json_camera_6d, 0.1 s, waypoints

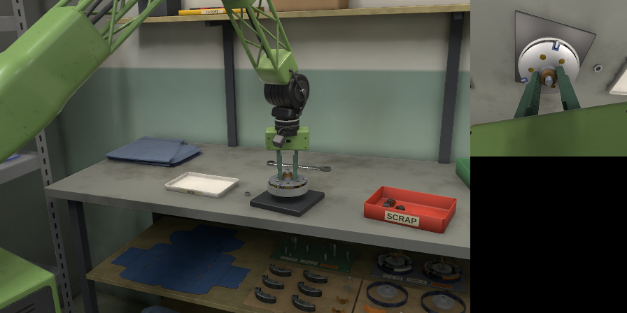R 142 61 1277, 4 96 29, -99 1 12, 29. Base. Camera 511, -4 -95 -30
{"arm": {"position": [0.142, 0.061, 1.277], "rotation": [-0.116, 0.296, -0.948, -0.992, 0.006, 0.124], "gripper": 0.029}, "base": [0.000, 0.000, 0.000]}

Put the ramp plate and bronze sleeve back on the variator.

{"arm": {"position": [0.142, 0.064, 1.278], "rotation": [-0.116, 0.296, -0.948, -0.992, 0.007, 0.124], "gripper": 0.000}, "base": [0.000, 0.000, 0.000]}
